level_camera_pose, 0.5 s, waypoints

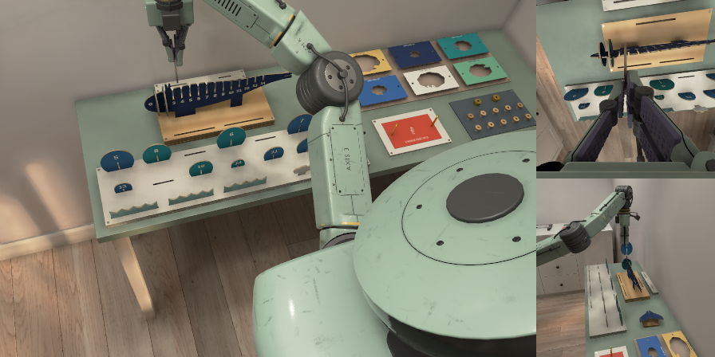R -125 737 747, 1 100 -1, 98 -1 19, 2. Base. Camera 971, 8 85 52, 100 -9 0
R469684437501600499598499519002 B500500500

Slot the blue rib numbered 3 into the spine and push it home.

R466692437501600501595499531000
